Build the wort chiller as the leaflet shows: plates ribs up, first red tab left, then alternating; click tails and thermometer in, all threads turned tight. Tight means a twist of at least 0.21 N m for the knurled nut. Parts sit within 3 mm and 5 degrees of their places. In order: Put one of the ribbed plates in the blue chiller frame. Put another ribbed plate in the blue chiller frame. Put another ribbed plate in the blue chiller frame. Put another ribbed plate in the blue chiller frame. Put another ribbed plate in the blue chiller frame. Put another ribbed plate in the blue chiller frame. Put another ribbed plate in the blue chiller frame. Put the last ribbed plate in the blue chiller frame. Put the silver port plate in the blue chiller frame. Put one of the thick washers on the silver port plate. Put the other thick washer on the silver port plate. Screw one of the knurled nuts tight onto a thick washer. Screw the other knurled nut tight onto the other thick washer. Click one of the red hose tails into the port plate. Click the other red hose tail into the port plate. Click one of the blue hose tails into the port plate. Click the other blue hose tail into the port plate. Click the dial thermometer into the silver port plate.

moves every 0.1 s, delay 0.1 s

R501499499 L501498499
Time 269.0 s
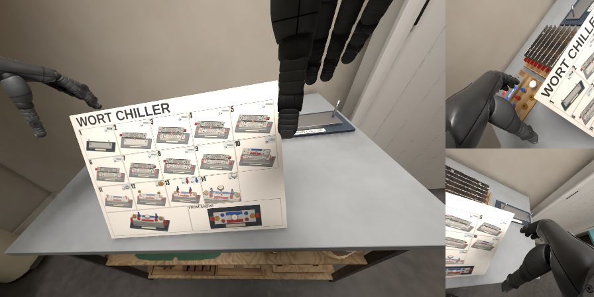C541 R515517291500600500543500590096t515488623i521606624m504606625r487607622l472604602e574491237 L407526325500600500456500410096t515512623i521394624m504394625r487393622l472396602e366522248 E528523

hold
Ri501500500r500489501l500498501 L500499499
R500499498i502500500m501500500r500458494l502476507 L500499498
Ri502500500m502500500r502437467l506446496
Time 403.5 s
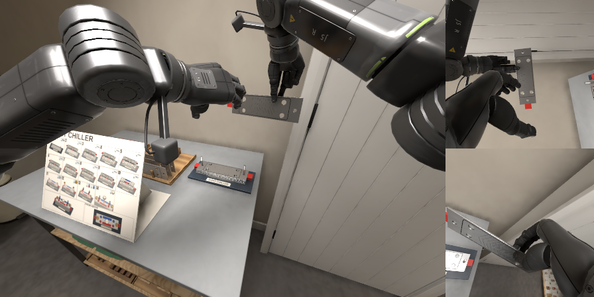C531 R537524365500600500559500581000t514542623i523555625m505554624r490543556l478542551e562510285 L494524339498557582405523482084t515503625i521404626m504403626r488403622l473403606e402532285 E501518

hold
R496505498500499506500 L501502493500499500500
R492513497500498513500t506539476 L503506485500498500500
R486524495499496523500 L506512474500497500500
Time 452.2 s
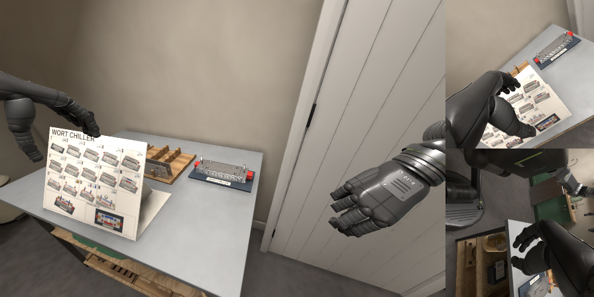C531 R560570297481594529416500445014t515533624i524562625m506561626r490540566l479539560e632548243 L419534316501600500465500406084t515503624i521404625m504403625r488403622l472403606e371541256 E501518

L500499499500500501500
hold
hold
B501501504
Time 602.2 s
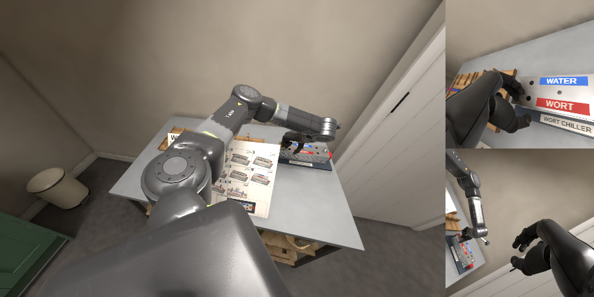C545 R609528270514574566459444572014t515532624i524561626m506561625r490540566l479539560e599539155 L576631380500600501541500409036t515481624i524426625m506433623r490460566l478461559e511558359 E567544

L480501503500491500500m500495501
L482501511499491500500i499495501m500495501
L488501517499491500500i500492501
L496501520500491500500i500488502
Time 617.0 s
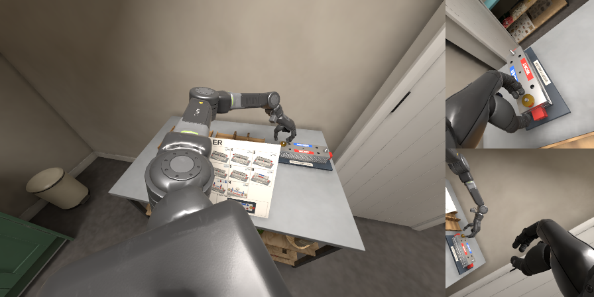C545 R609528270514574565460444572014t515532624i524561626m506562625r490540566l479539560e599539154 L568627393499600501401498517040t515481624i524425625m506426625r490460566l479461560e479560365 E567544

hold
L505498496500500499500
L510498493500500498500
L509498493
hold
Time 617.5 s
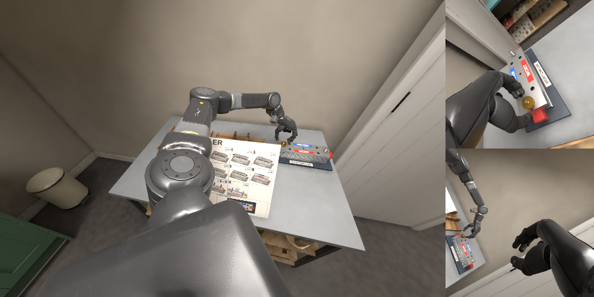C545 R609528270514574565459444572014t515532624i524561626m506562625r490540566l479539560e600539154 L570627392500600500401500517040t515481624i524425625m506426625r490460566l479461560e480561364 E567544

hold
hold
L499504499
L499510499
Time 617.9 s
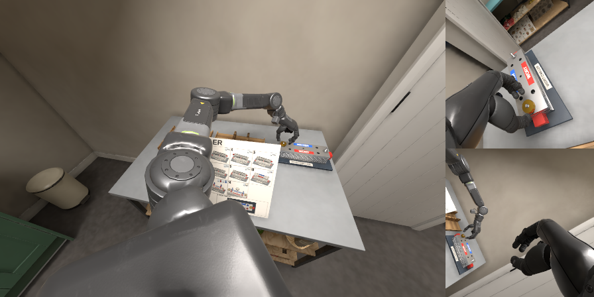C545 R609528270514574565460444572014t515532624i524561626m506562625r490540566l479539560e600539154 L571627391500600500401500517040t515481624i524425625m506426625r490460566l479461560e480561364 E567544

L500513498
L500511499
L500506499
L499501499
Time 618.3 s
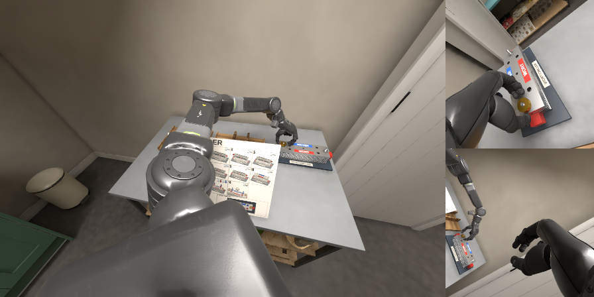C545 R609528270514574565459444572014t515532624i524561626m506562625r490540566l479539560e599539154 L571632391500600500401500517040t515481624i524425625m506426625r490460566l479461560e481563364 E567544

hold
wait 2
L499499499500487500500t501497500i500501500m500502500e496492502
L499499499500474500500t501492499i499504500m500504499r500500499l500500499
L499498499500469500500t500497500i500501500m500502500r500499500l500500499
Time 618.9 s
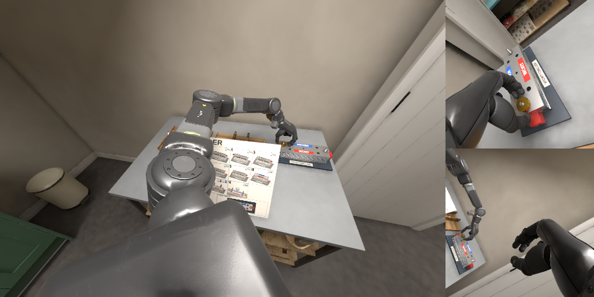C545 R609528270514574565460444572014t515532624i524561626m506562625r490540566l479539560e599539154 L571632391500600500401500512039t515480624i524425625m506426625r490460566l479461560e481562364 E567544

L499498498500480499500t500502500m500499500r500500501l500500501
Li500499500r500500501l500500501
hold
hold
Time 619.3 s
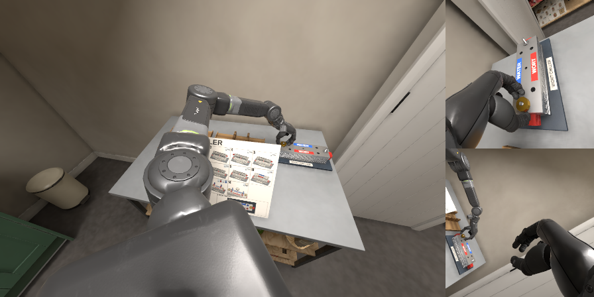C545 R609528270514574565460444572014t515532624i524561626m506561625r490540566l479539560e600539154 L571632391501600500401501483037t515479624i524427625m506427625r490460566l479461560e477559365 E567544

hold
Lt500495500i500505500m500505500
hold
L500498499i500505500m500505500
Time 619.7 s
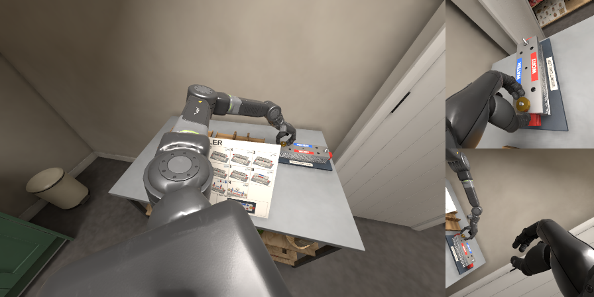C545 R609528270514574565460444572014t515532624i524561626m506562625r490540566l479539560e600539154 L571632391501600500401501483033t515477624i524429625m506429625r490460566l479461560e477559365 E567544

Lt500496500i500505500m500505500
Li500505500m500505500
Lt500501500i500505500m500505500
Li500500499m500505500
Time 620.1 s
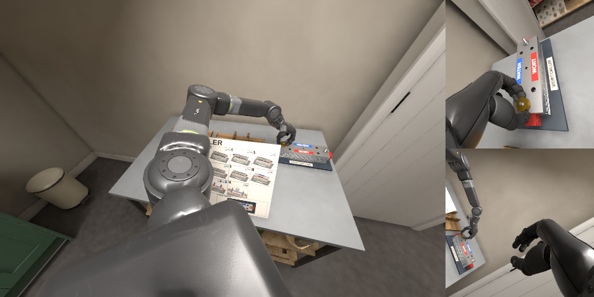C545 R609528270514574565460444572014t515532624i524561626m506562625r490540566l479539560e600539154 L571632391501600500401501483025t515475624i524434626m506435625r490460566l479461560e477559365 E567544

Lt500492499i499504499m500503499l500500499
Lt502476494i499510497m500508496r500500497l500500498
Lt503470490i498514496m500511494l501500497
L499498499500505500500m500512494r500500497
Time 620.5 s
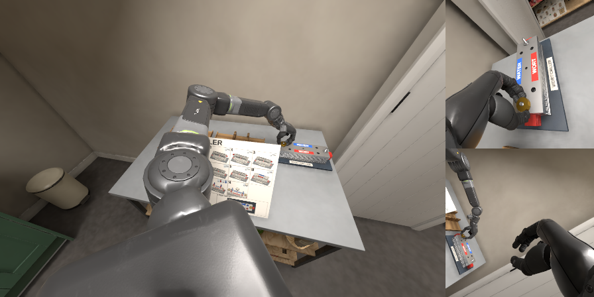C545 R609528270514574565459444572014t515532624i524561626m506561625r490540566l479539560e600539154 L571632391500600500401500483022t515473624i524436625m506437625r490460565l478461559e477559365 E567544

L500498498500514500500t502471489i498516495m499513494r500500497l501499497
L501498498500522500500m499514494r500500497
L501498497500525500500t502473491m499513495r500500497l500500498
L500498496500525500500t503470488i496519493m500513494r500500497l500500498
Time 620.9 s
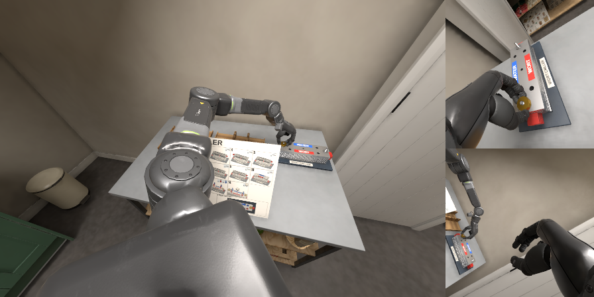C545 R609528270514574565459444572014t515532624i524561626m506562625r490540566l479539560e600539154 L571632391500600500400500503020t515472624i525435626m506439624r490460561l479460555e479560364 E567544

L500498496500526500500t503466486i496521493m500513494l500500498
L500498496500523500500t502462483i496523491m500514493r500499497l500499498
L499498495500517500500t500463483m500513493l500499498
L499498494499512500500t497463483
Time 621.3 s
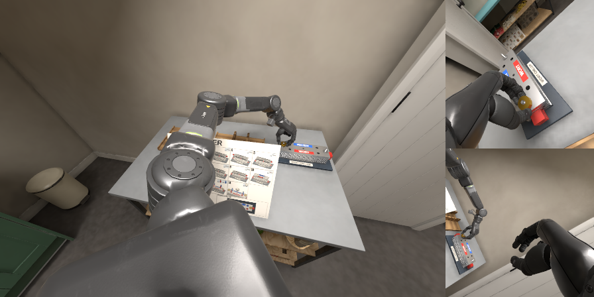C545 R609528270514574565460444572014t515532624i524561626m506562625r490540566l479539560e599539153 L571632392501600501406501534019t521472624i523434626m506442624r490459558l479460553e485564363 E567544

L499498494499510501500m500511494r500499499l500499499
L499498498501497500500
L499498498501494500500t494464483r499499499l500499499
hold
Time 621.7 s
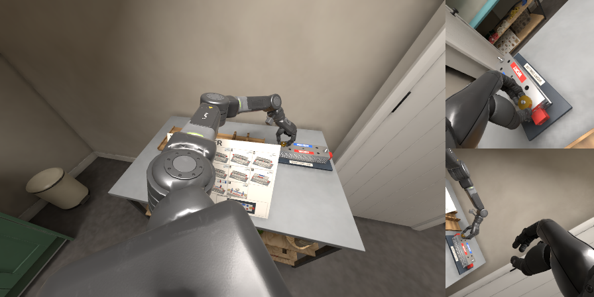C545 R609528270514574565460444572014t515532624i524561626m506561625r490540566l479539560e599539153 L571632392501600501407501537018t521471624i522434626m506442624r490458557l478458551e487565363 E567544

hold
hold
Lt496477492i499515495m500507497r500499500
Lt499496499i500503499m500501499r500499500
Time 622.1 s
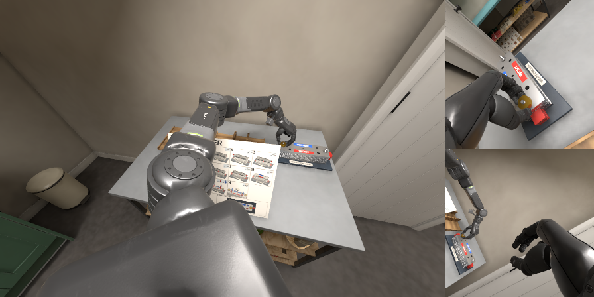C545 R609528270514574565459444572014t515532624i524561626m506561625r490540566l479539560e599539154 L571632392501600501407501536019t520471624i522434626m506442624r490458556l478458551e486565363 E567544

Lt500501500i500499500m500499500r500501500
Lt500501500i500499500m500499500r500501500
Lt499501500i500498500m500498500
L499498498t499502500i500498500m500498500
Lt498506500i500494500m500490500r500501502l500501502
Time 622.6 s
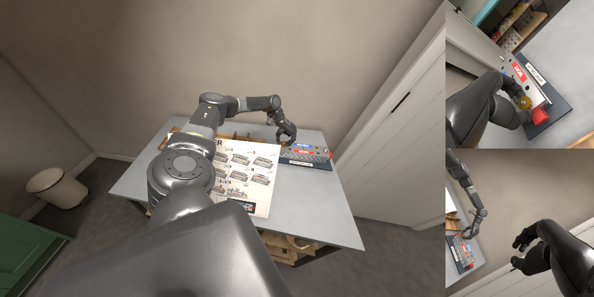C545 R609528270514574565460444572014t515532624i524561626m506562625r490540566l479539560e599539154 L571632392501600501407501536024t521474624i523431626m506439625r490459556l478458551e486565363 E567544

Lt496506500i500495500m501488500r500501506l500501503
Lt496503500i501498499l501502506
Lt497500500m500497500l501501504
Lt498499500i501501500r500500502l500500503
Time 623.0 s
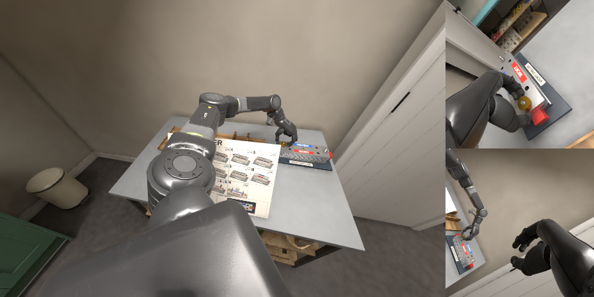C545 R609528270514574565459444572014t515532624i524561626m506562625r490540566l479539560e600539154 L571632392501600501407501537038t517480624i523426626m506427625r490460561l478459554e487565364 E567544

Lr500500502l500500502
Lr500500502
Lr500500502
Lr500500502l500500501
Lr500500502
hold
Ll501501501
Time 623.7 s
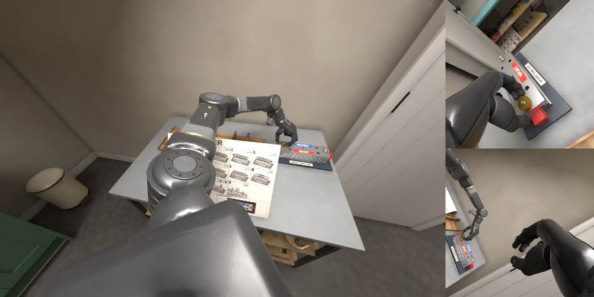C545 R609528270514574565459444572014t515532624i524561626m506562625r490540566l479539560e600539154 L571632392501600501407501537036t515479624i524427626m506427625r490460566l478460559e487565364 E567544

hold
hold
L500498499
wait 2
L500488498t500501500i500499500m500499501
L498477499500498500500
L488467500500489500500
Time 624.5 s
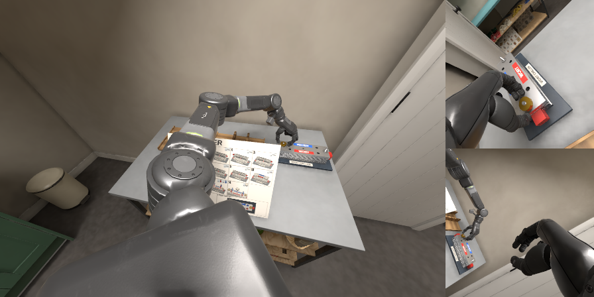C545 R609528270514574565460444572014t515532624i524561626m506562625r490540566l479539560e599539154 L572630392501600501407501537037t515479624i524427626m506427625r490460566l479461560e486564364 E567544

L476468501500479500500
L465478502500468500500
L459491502500462500500
L457499501499459500500
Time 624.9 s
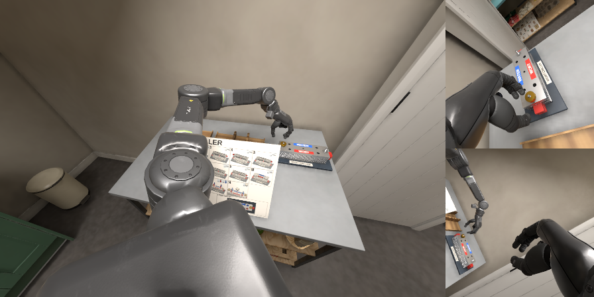C545 R609528270514574565459444572014t515532624i524561626m506561625r490540566l479539560e600539154 L561620393500600501400500505038t515480624i524426626m506426626r490460566l479461560e471558364 E567544

L458500501499460499500
L459500501499460499500
L459499502500459499500
L458499503500458500500
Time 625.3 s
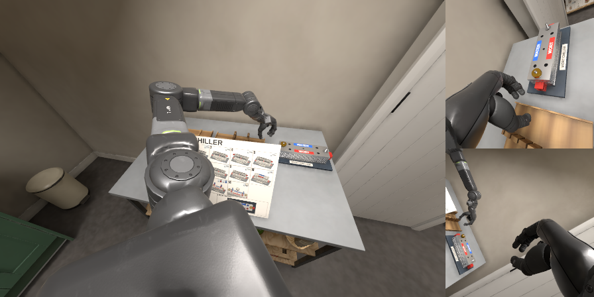C545 R609528270514574565459444572014t515532624i524561626m506561625r490540566l479539560e600539154 L545620394501600501413501451038t515480624i524426626m506426626r490460566l479461560e452553360 E567544

L455499504500456500500
L452500504499454500500e479497491
L451500504499452500500e484500492
L451499504500452500500
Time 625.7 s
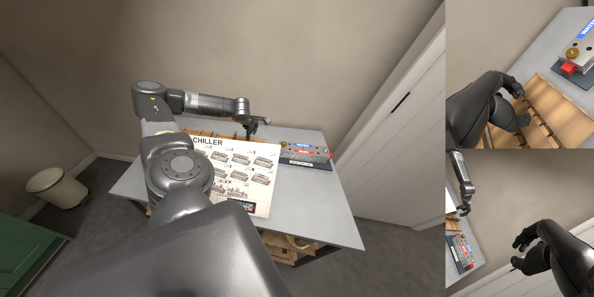C545 R609528270514574565459444572014t515532624i524561626m506561625r490540566l479539560e600539154 L526621395501600500457501410038t515480624i524426626m506426626r490460566l479461560e441550356 E567544

L450500504500452501500
L450500504499452501500
L451501504499452501500
L451500504499451501500
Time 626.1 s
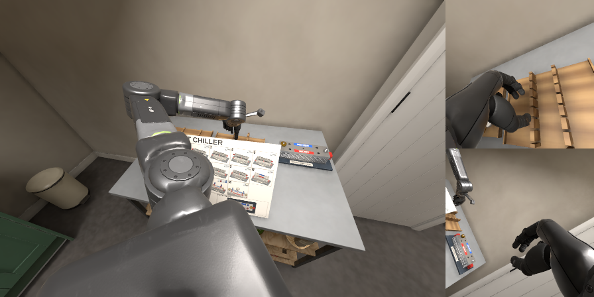C545 R609527270514574565459444572014t515532624i524561626m506561625r490540566l479539560e600539154 L506621397502600501522500402038t515480624i524426626m506426626r490460566l479461560e437550353 E567544

L450500503499451501500
L450500503499452500500e498503499
L450501503499452500500e496505498
L451500504499452500500e497503498
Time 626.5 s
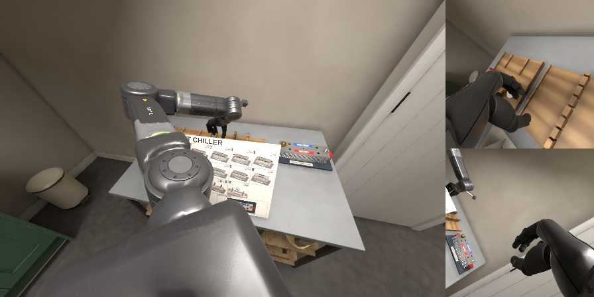C545 R609528270514574565459444572014t515532624i524561626m506561625r490540566l479539560e600539154 L486621399502600501578500437038t515480624i524426626m506426626r490460566l479461560e436550353 E567544

L451500503498452501500
L451500503498452501500
L451500503499452500500
L451500503500452500500
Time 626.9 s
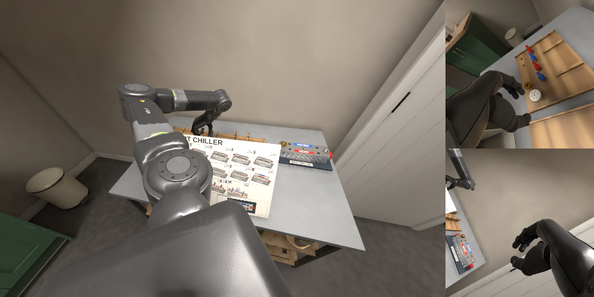C545 R609528270514574565459444572014t515532624i524561626m506562625r490540566l479539560e600539154 L466622400501600500600499499038t515480624i524426626m506426626r490460566l479461560e434550352 E567544

L452499503500454500500
L457499503499458500500
L466499502499468500500e500506501
L478499501500478500500e500504500
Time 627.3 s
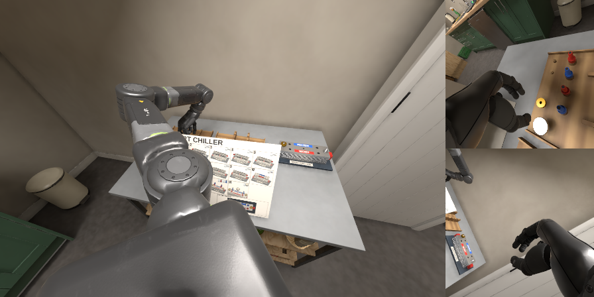C545 R609527270514574565459444572014t515532624i524561626m506561625r490540566l479539560e600539154 L448622401501600500582499558038t515480624i524426626m506426626r490460566l479461560e433550351 E567544

L489499500500489500500e500503500
Le502500502
hold
L501498499501500501500
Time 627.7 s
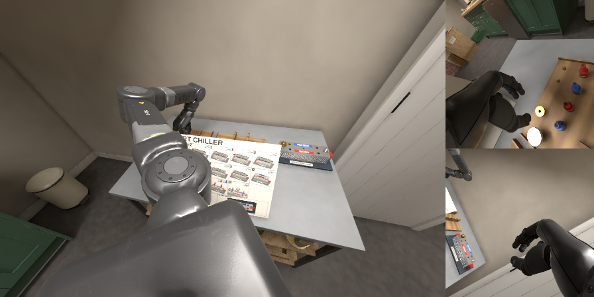C545 R610528270514574565459444572014t515532624i524561626m506562625r490540566l479539560e600539154 L443622402501600500573499569038t515480624i524426626m506426626r490460566l479461560e433551351 E567544

L501499499
L501499499500500500500
R500497499 L501497500e502494500
R500490499e499491501 L500490500e504481502
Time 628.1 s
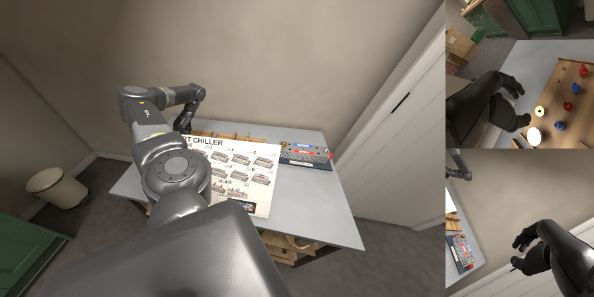C545 R610528270514574565459444572014t515532624i524561626m506561625r490540566l479539560e600539154 L443622402501600500572499569038t515480624i524426626m506426626r490460566l479461560e433551351 E567544

R500481498e498482501 L500481499e504469503
R500473498e497475501 L501474499e504462503
R501471498e497472502 L501470499e504461502
R502470499e498472503 L501469499e504462502
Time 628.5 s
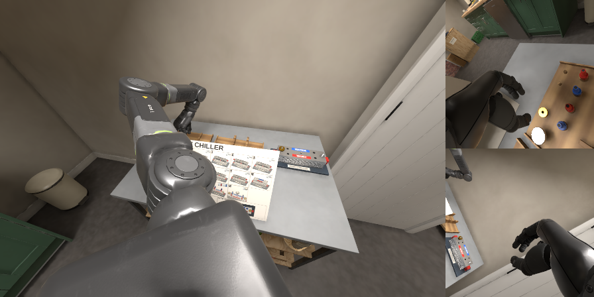C545 R611527271514574565459444572014t515532624i524561626m506562625r490540566l479539560e601541155 L445622403501600500573499569038t515480624i524426626m506426626r490460566l479461560e437549353 E567544

R502474500e498474503 L501471499e504465502
R502479500e499477501 L501477500e505468503
R502488500e499483499 L500485500e507474503
Le506484502
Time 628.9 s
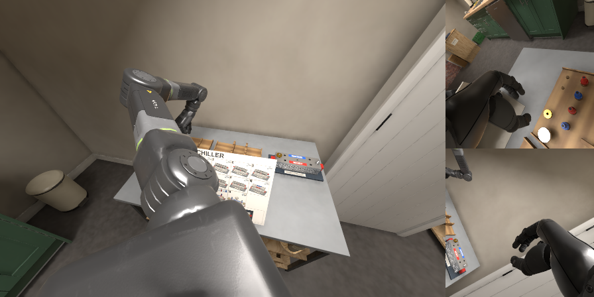C544 R614527272514574565459444572014t515532624i524561626m506561625r490540566l479539560e602540157 L447622404501600500573499569038t515480624i524426626m506426626r490460566l479461560e440544354 E567544

hold
hold
hold
hold
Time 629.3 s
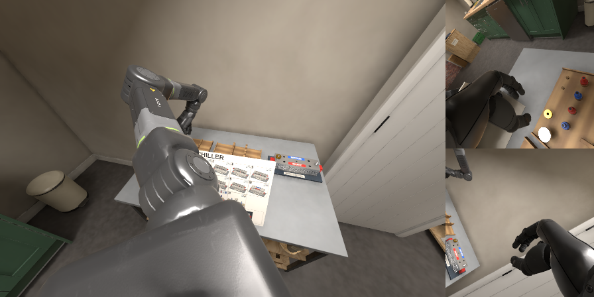C544 R614529272514574565460444572014t515532624i524561626m506561625r490540566l479539560e602540156 L447623404501600500573499569038t515480624i524426626m506426626r490460566l479461560e442542355 E567544

L501507498
L501518497
L501533497
L500542497
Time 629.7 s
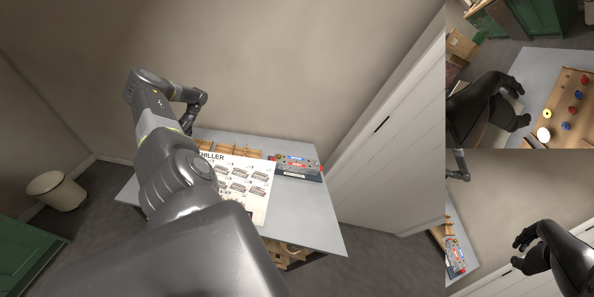C544 R614528272514574565459444572014t515532624i524561626m506561625r490540566l479539560e602540157 L448628403501600500573499569038t515480624i524426626m506426626r490460566l479461560e443543356 E567544

L500548497500500501500
L500549497
L501547497
L501543497
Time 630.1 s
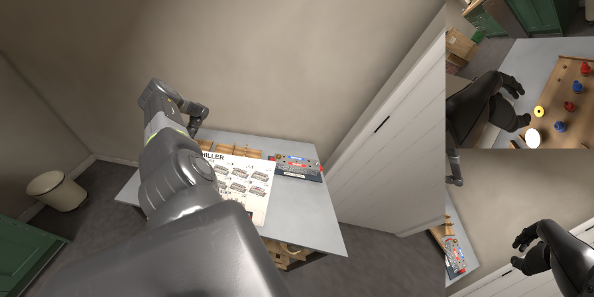C544 R614528272514574565459444572014t515532624i524561626m506561625r490540566l479539560e602540156 L447648402500600500572500569038t515480624i524426626m506426626r490460566l479461560e449552359 E567544

L500534498
L500525498
L500512499
hold
